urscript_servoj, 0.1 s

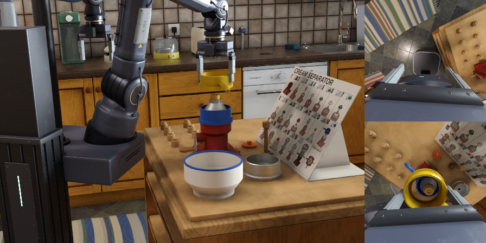R joints 18 -8 -12 108 -20 70 -12, 281 -432 1055, 0 0 -100, -24 -97 0, 103. L joints -36 18 1 95 -17 80 42, 373 50 1107, 0 0 -100, 0 -100 0, 110. Torso joints 511. Base. Camera -1249 -820 1328, 92 31 -26, 31 -95 -4
servoj([0.3209, -0.1428, -0.2176, 1.8790, -0.3503, 1.2302, -0.2097]) # right
rq_move(15) # right
servoj([-0.6228, 0.3101, 0.0233, 1.6595, -0.2881, 1.3978, 0.7285]) # left
rq_move(0) # left
set_torso([0.511])
set_base([0.000, 0.000, 0.0000])

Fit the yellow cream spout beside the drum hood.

servoj([0.3473, -0.1930, -0.2548, 1.9431, -0.3652, 1.2031, -0.2643]) # right
rq_move(29) # right
servoj([-0.6227, 0.3102, 0.0232, 1.6596, -0.2887, 1.3968, 0.7284]) # left
set_base([0.000, 0.000, -0.0001])
